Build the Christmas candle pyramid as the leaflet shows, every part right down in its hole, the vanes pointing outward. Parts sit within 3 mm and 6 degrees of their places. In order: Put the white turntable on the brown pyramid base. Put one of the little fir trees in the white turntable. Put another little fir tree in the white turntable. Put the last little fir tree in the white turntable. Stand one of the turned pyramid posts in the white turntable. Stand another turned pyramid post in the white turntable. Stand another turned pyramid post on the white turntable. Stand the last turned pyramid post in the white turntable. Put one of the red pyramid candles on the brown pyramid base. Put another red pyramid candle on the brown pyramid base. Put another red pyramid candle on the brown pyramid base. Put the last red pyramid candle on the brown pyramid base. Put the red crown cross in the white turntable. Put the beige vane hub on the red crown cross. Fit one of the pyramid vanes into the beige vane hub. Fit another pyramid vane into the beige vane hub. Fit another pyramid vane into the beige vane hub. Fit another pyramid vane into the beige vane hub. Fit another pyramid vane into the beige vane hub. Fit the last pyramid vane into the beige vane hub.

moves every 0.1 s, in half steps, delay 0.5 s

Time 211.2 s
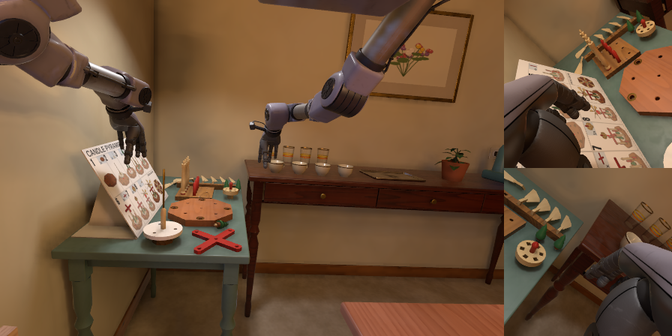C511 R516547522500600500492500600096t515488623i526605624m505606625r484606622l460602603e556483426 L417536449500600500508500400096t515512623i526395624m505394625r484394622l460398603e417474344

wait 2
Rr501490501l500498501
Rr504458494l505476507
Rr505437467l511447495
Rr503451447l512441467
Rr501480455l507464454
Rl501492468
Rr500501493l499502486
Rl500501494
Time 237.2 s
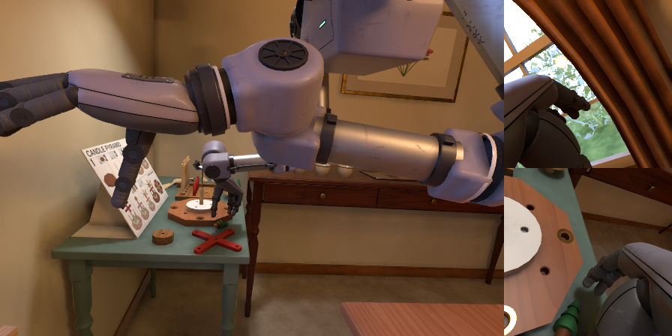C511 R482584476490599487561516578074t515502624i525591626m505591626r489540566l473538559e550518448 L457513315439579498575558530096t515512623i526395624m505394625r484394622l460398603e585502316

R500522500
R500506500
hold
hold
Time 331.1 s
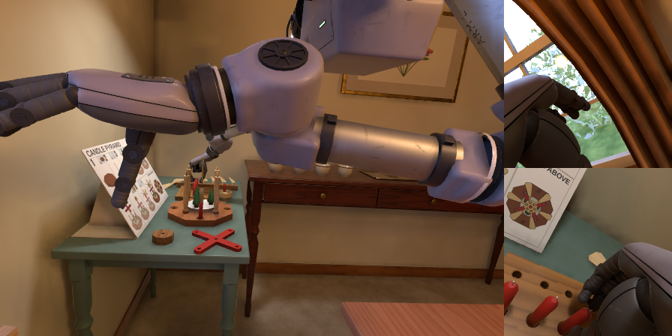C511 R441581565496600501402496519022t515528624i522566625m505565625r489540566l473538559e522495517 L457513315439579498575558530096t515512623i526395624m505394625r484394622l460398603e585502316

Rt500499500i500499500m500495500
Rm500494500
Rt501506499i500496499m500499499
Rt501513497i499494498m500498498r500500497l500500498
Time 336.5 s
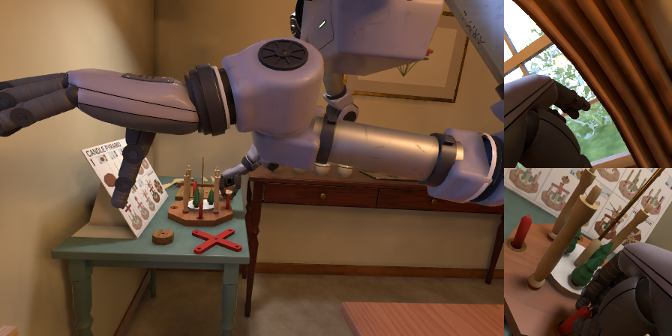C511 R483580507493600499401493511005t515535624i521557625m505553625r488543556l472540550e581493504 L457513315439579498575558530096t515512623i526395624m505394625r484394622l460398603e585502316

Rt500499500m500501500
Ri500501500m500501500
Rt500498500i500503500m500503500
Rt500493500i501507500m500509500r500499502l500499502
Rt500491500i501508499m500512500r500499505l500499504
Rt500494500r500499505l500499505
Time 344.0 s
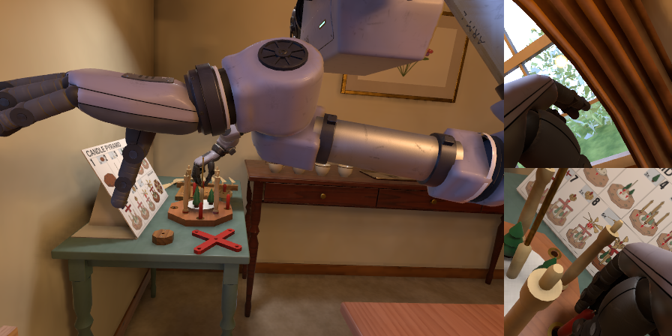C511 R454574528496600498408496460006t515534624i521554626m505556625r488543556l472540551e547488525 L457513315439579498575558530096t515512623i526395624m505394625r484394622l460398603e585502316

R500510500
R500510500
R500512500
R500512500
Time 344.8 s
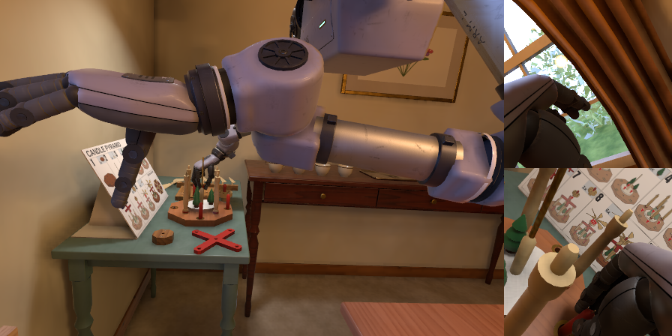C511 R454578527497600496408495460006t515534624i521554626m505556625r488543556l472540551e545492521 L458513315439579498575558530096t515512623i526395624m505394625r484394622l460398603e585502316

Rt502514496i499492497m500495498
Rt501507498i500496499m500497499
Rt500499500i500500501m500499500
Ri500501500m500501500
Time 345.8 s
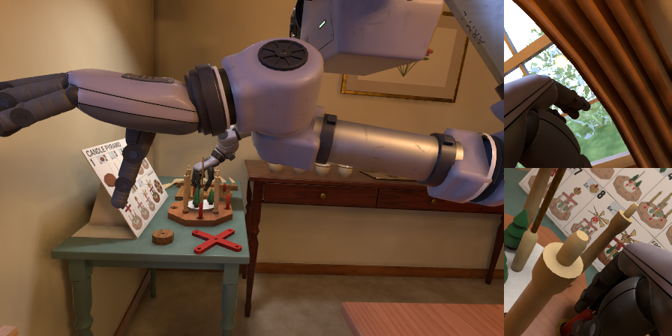C511 R454580527497600496408495460009t515532624i521555626m505557625r488543556l472540551e545492521 L457513315439579498575558530096t515512623i526395624m505394625r484394622l460398603e585502316

Rt500497500i501507500r500499505l501498506
Rt500501500i500502500r500499505l500499505
Rm500501500r500499505
R500490500r500499504l500500502
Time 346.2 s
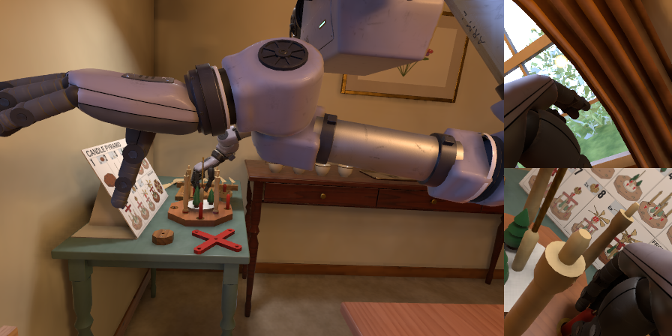C511 R454580527497600496408495460016t515529624i522559626m505561625r488543556l472540551e545492521 L457513315439579498575558530096t515512623i526395624m505394625r484394622l460398603e585502316

R501472502
R496466508500498500500
R489474519500494500500
R477488536500488500500
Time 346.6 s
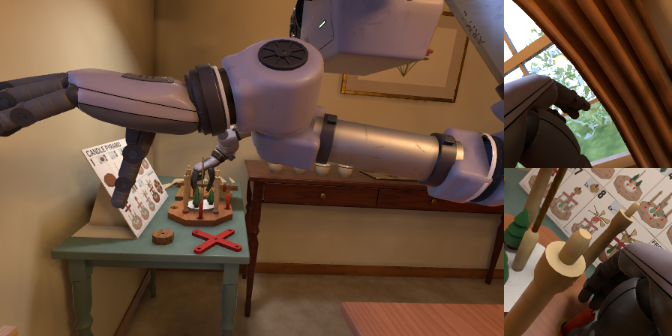C511 R454580527497600496408495460028t515525624i522568625m505567625r489541563l473538558e545492521 L457513315439579498575558530096t515512623i526395624m505394625r484394622l460398603e585502316

R466498554503484500500
R458500563503482500500
R457502562502482499500
R465510550502484499500
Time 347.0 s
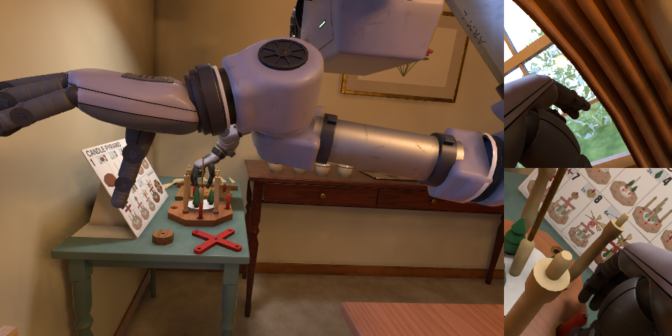C511 R454575528497600497409495459027t515526624i522568625m505568625r489540566l473538559e545488524 L458513315439579498576558530096t515512623i526395624m505394625r484394622l460398603e585502315

R478518530500490500500
R491528515
R498532507503498500500
R498524501
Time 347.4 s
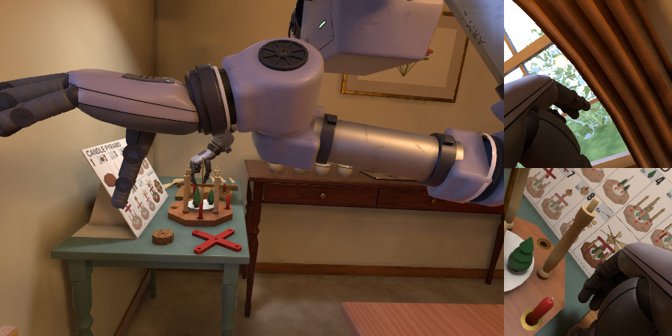C511 R447574539497600497414496449027t515526624i522568625m505568625r489540566l473538559e529490522 L458513315439579498575558530096t515512623i526395624m505394625r484394622l460398603e585502316

R500512500502500499500
hold
hold
hold
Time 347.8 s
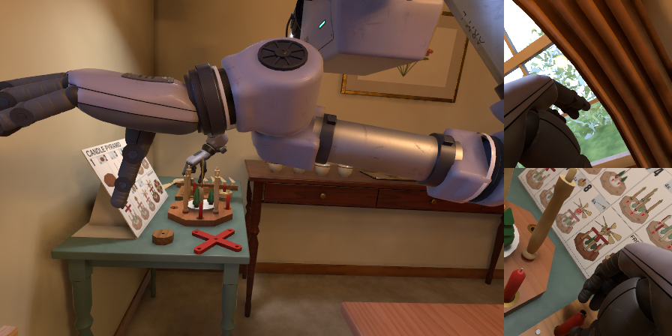C511 R443579545497600497417495444027t515526624i522568625m505568625r489540566l473538559e515492518 L458513315439579498575558530096t515512623i526395624m505394625r484394622l460398603e585502316

Rt500503500i500496500m500497500
R500500500t500505500i500495500m500496500
Ri500495500m500496500
Rt500504500i500495500m500496500
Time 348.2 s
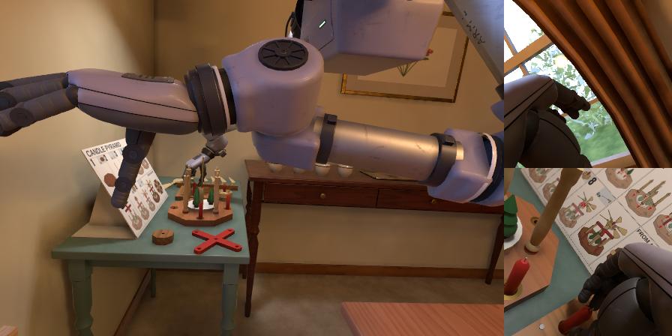C511 R443581545497600498418496444027t515526624i522568625m505568625r489540566l473538559e513492517 L457513315439579498575558530096t515512623i526395624m505394625r484394622l460398603e585502316

Rt500504500i500495500m500496500
Ri499495500m500496500
Rt500504500i499494500m500496500
Rt500502500i500496500m500496500
Rt500499500i500500499m500495500
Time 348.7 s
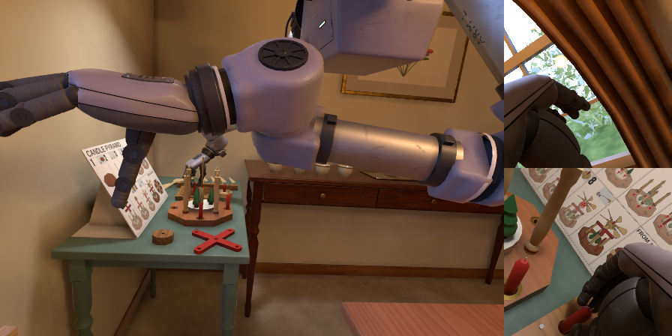C511 R443581545497600498418496444018t515530624i522563625m505564625r489540566l473538559e514492517 L457513315439579498575558530096t515512623i526395624m505394625r484394622l460398603e585502316

Rm500495500
Rm500495500
Rt501503500i500499500m500500499
Rt501508498i500497499m500499499r500500499l500500499
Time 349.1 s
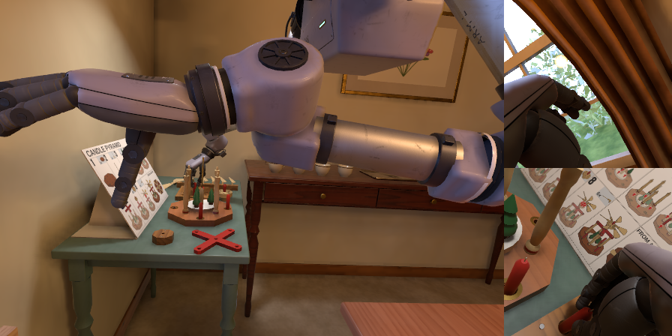C511 R442581545497600498418496444010t515533625i521557626m505558625r489540566l473538559e514492517 L457513315439579498575558530096t515512623i526395624m505394625r484394622l460398603e585502316

Rt501509498i500496499r500500497l500500497
R500492500t500508498m500497499
R500474500t500509497i500495498m500496498r500500497l500500498
R497464490500494500500i499494498r500500497l500500498
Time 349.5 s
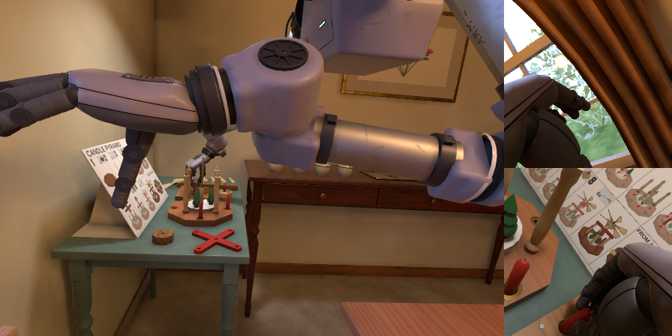C511 R443581545497600498418496444009t515531625i521558625m505554626r489540566l473538559e514492517 L457513315439579498575558530096t515512623i526395624m505394625r484394622l460398603e585502316

R488466469500482500500t501510497i499493498m500495498l500500498
R477472447500472500500r500500497l500500498
R471472434498464501500l500501498
R472472428498462501500r500501497l500501498
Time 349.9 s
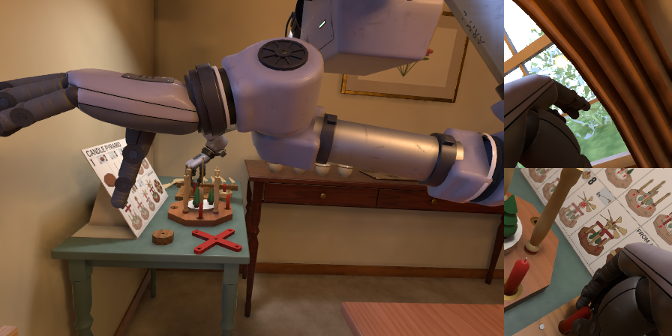C511 R442579545497600498418496444007t515534624i521558625m505554625r489540563l473538556e516492518 L457513314439579498575558530096t515512623i526395624m505394625r484394622l460398603e585502315

R471472427500460500500t502512497l500501498
R471478424499460498500t502513496i499493497m500495497r500501498l500501498
R469482425499460498500r500501499
R475490423499460498500i499492497r500501499l500501499
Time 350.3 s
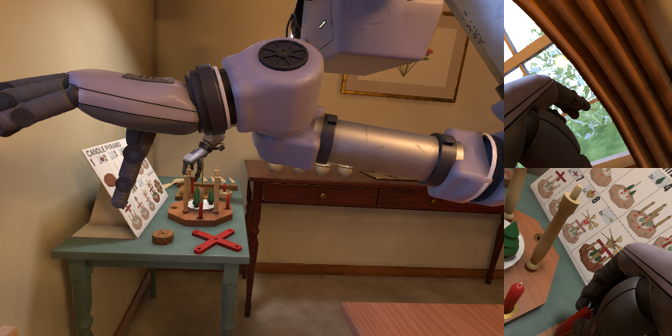C511 R439573538497600498426497432006t514534624i521557625m505554625r489540559l473538554e518492518 L457513315439579498575558530096t515512623i526395624m505394625r484394622l460398603e585502316

R486500420500462500500t501514495m500494497r500501499
R498514420500462500500
R509524427499462498500t501513496
R511528443499470498500t502513496
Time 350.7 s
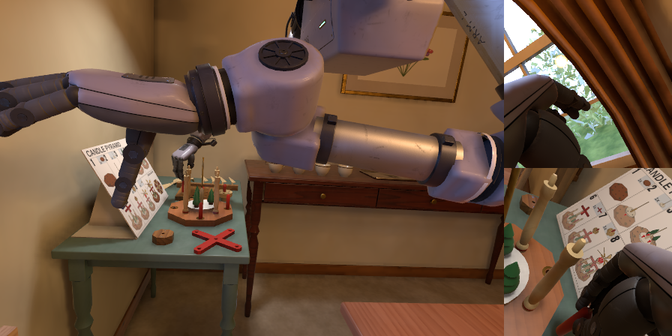C511 R433568522498600497449496414006t515535624i521557625m505553625r488542557l472539552e511495512 L458513315439579498575558530096t515512623i526395624m505394625r484394622l460398603e585502316

R510530467500480500500
R506524485500488500500
hold
R500502500
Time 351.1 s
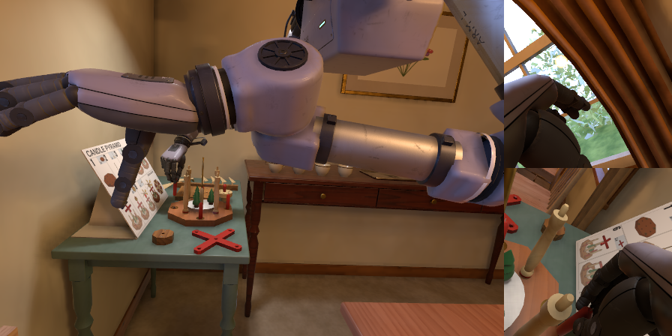C511 R431569506499600496476496403005t514535624i521557625m505554625r488543556l472540551e505500502 L458513315439579498575558530096t515512623i526395624m505394625r484394622l460398603e585502316

hold
hold
R500502500
R500504500500500497500
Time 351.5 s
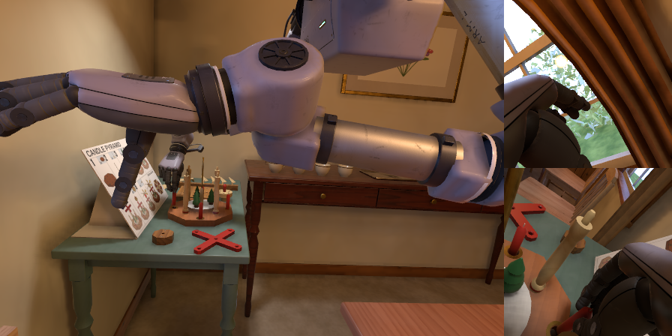C511 R433574499500600496489496401006t515535624i521557625m505553625r488543556l472540551e503502498 L458513315439579498575558530096t515512623i526395624m505394625r484394622l460398603e585502316

R500506500
R499506498500500497500
R500506500
R500508500
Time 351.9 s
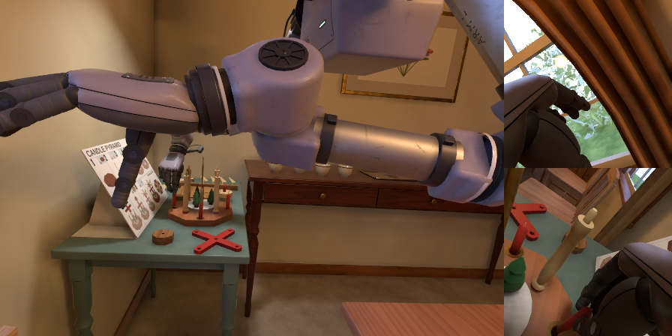C511 R433574499500600496489496401006t515535624i521557625m505553625r488543556l472540551e503502498 L457513315439579498575558530096t515512623i526395624m505394625r484394622l460398603e585502316

R501510502502500499500
R500512500
R500512500
R500512500i499491497m500495498
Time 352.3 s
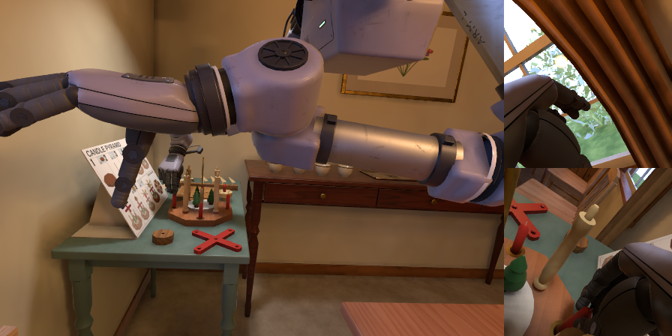C511 R433575499502600496489496401006t515535624i521557625m505553625r488543556l472540551e501501497 L458513315439579498575558530096t515512623i526395624m505394625r484394622l460398603e585502316

R500510500
R500510500
R500510500
hold
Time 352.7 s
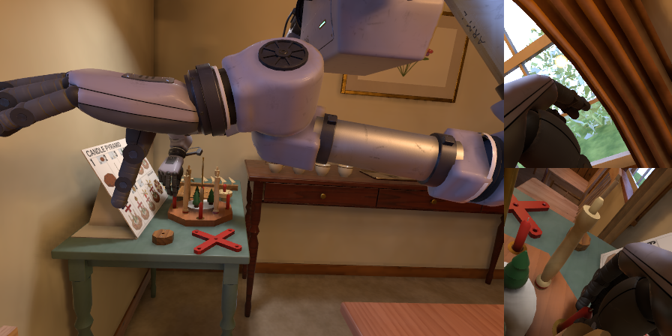C511 R433578499503600497489497401006t515535624i521557625m505553625r488543556l472540551e499501495 L457513315439579498575558530096t515512623i526395624m505394625r484394622l460398603e585502316

hold
hold
R500500500
hold
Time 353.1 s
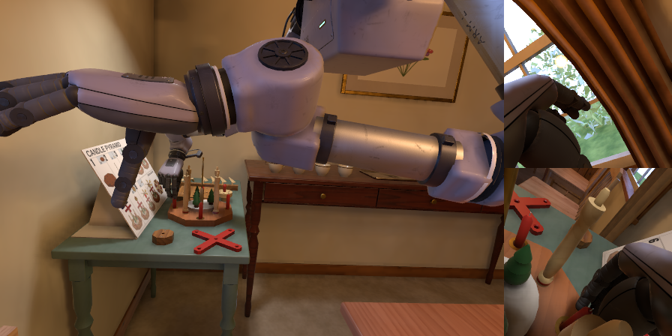C511 R433580499503600497489497401005t515535624i521557625m505553625r488543556l472540551e497500495 L457513315439579498575558530096t515512623i526395624m505394625r484394622l460398603e585502316

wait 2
Rt501511496i499492497m500496498
Rt500505499i500497499m500498499
Rt500499500i500501500m500501500
hold
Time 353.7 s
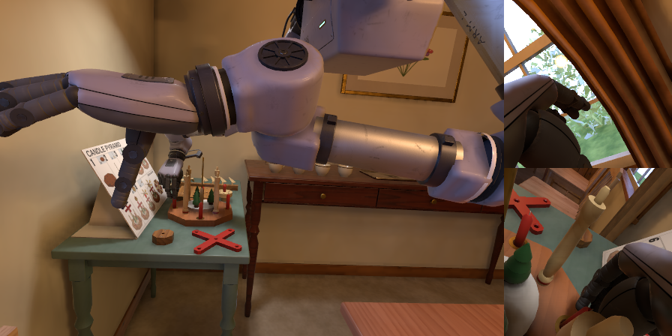C511 R433580499503600497489497401006t515535624i521557625m505553625r488543556l472540551e497500495 L457513315439579498575558530096t515512623i526395624m505394625r484394622l460398603e585502316

Ri500501500m500501500
Rt500499500i500501500m500501500
Rt500498500i500502500m500503500
Rt500494500i501506500m500508500r500499502l500499502
Rt500492500i501509500m500513500r500499505l500499504
Rt500490500i501510500m500513500r500499505l501498505
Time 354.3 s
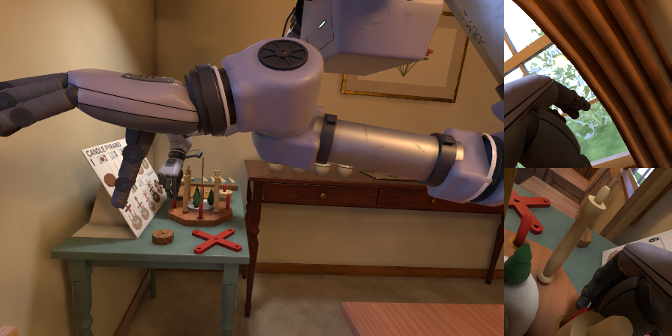C511 R433580499503600497489497401009t514533624i521559625m505555625r488543556l472540551e497500495 L457513315439579498575558530096t515512623i526395624m505394625r484394622l460398603e585502316

Rt501489500i501510500m500512500r500499506l500499505
Rt501489500i501511500m500511500r500499505l500499504
Rt500489500i501511500m500511500r500499504l500500503
Rt500489500i501511500m500511500
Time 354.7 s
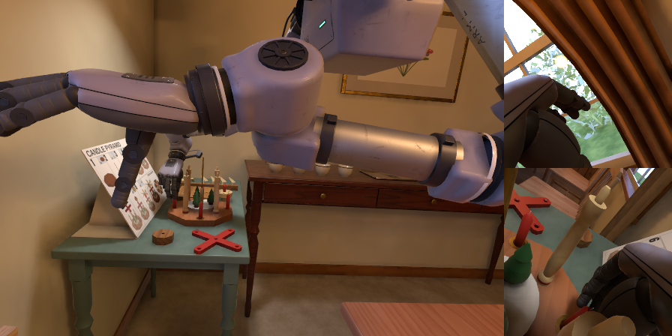C511 R433580499503600497489497401022t514527624i522565625m505563625r488542558l473539553e497500494 L457513315439579498575558530096t515512623i526395624m505394625r484394622l460398603e585502316

hold
Rt500497500
hold
Ri500501500
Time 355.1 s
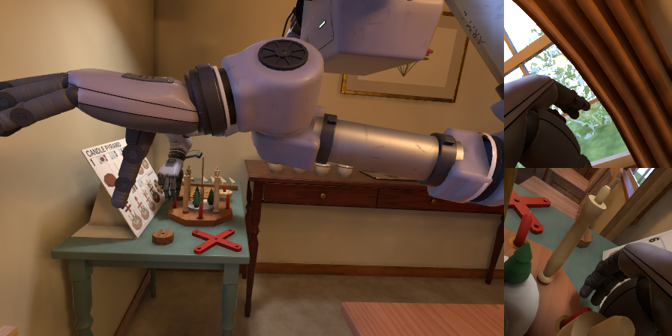C511 R433580499503600497489497401050t515514624i523579625m505579625r489540565l473538559e497500494 L457513315439579498575558530096t515512623i526395624m505394625r484394622l460398603e585502316

hold
R500486500
R502468499
R500462487
R497466470
R497468444500494500500
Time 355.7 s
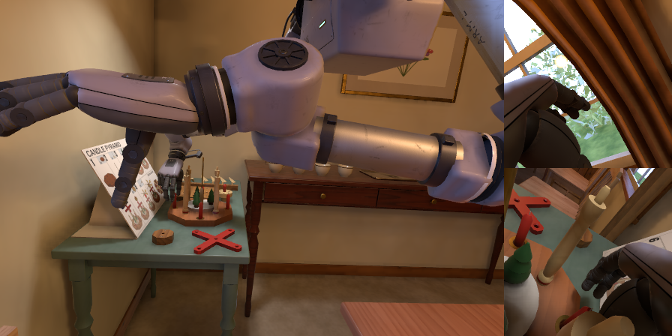C511 R433580499503600497489497401064t515507624i524586626m505586625r489540566l473538559e497500494 L457513315439579498575558530096t515512623i526395624m505394625r484394622l460398603e585502316

R498468423500486500500
R510472409500480500500
R524480400501476502500
R544496404501476502500
